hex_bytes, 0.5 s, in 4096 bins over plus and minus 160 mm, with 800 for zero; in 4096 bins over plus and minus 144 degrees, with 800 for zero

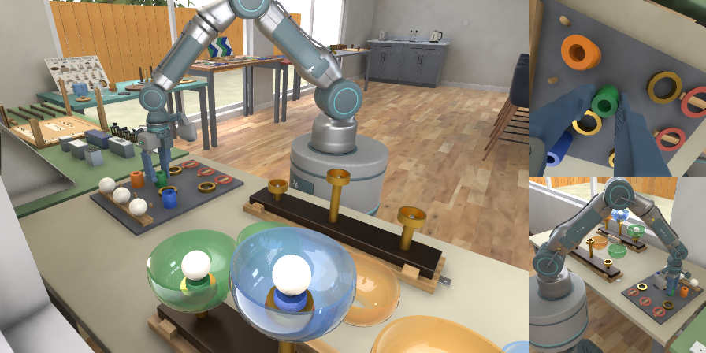R -319 443 910, -1 100 0, 58 0 81, 36. Base. Camera 484, 0 44 90, 100 -1 0

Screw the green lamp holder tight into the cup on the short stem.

69485B6347FF7FC7ADB0F800800800
